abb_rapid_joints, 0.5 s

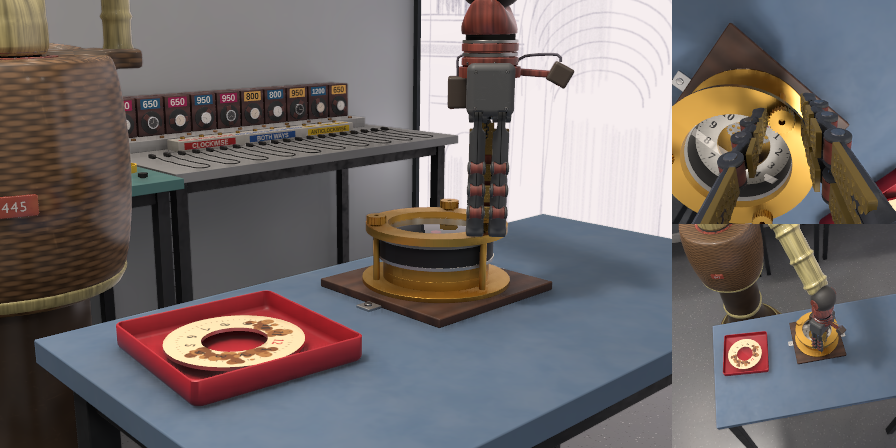R joints -45 46 28 62 0 43 168, 532 507 111, 0 0 -100, 85 -53 0, 32. Torso joints 404. Camera 1341 -67 334, -88 41 -23, 43 91 -1
MoveAbsJ [-45.3,46.2,27.6,62.3,-0.1,43.4,167.6], vmax, fine, tool0;
g_MoveTo 32.1;
Set_torso [404.1];

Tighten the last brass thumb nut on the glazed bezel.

MoveAbsJ [-45.3,46.2,27.6,62.3,-0.1,43.6,161.5], vmax, fine, tool0;
